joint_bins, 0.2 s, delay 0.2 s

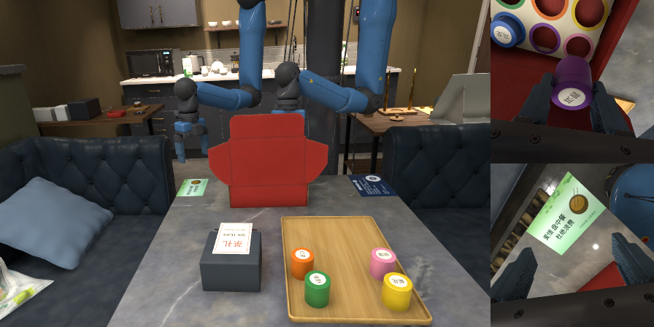R joints 9 -1 110 0 -109 -89, 420 -270 871, 0 0 -100, -98 17 0, 94. L joints -37 -6 122 -12 -110 66, 362 59 913, 19 9 -98, -55 83 -3, 47. Torso joints 726. Base. Camera 1155 418 1226, -78 -51 -37, -53 85 -5

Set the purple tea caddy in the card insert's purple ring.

128 128 129 128 128 128 255 124 133 112 125 139 127 117 128 128 128 128
